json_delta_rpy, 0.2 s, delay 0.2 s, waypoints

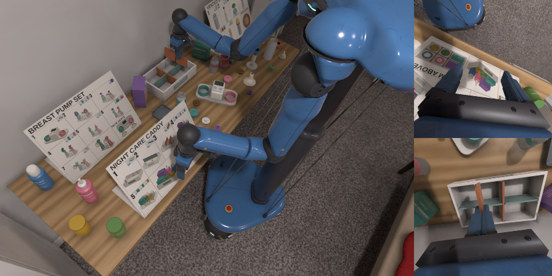R 505 -390 164, 0 1 -100, 45 89 1, 5. L 375 260 183, 0 0 -100, 25 97 0, 84. Base. Camera 340 743 1131, -3 -55 -83, -99 -10 10

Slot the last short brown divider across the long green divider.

{"right": {"position": {"x": -1.2, "y": -15.7, "z": -32.6}, "rotation": {"roll": -0.6, "pitch": -0.1, "yaw": -3.0}, "grip": 0.00}, "left": {"position": {"x": 0.8, "y": -0.1, "z": 0.0}, "rotation": {"roll": 0.2, "pitch": -0.3, "yaw": 0.7}}, "base": {"forward": -0.2, "left": 0.2, "turn_left": 0.0}}
